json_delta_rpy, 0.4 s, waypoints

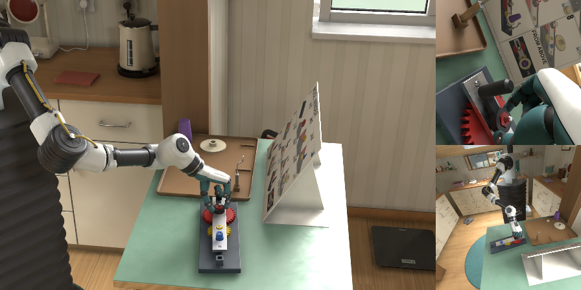R 365 -613 57, -9 -32 -94, 92 -39 4, 18, tips 14 22 125, 15 66 126, 7 45 62, -10 44 55, -22 42 50. Base. Camera -685 -1694 1130, 60 62 -50, 72 -69 0

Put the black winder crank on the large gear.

{"arm": {"position": {"x": 0.1, "y": -0.2, "z": 1.7}, "thumb": {"thumb_x": 0.0, "thumb_y": -2.1, "thumb_z": 0.0}, "index": {"index_x": -0.1, "index_y": 2.1, "index_z": -0.1}, "middle": {"middle_x": 0.0, "middle_y": 0.1, "middle_z": 0.5}, "ring": {"ring_x": -0.3, "ring_y": -0.5, "ring_z": 0.6}, "little": {"little_x": 0.3, "little_y": 0.0, "little_z": 0.0}}, "base": {"forward": 0.0, "left": -0.2, "turn_left": 0.0}}
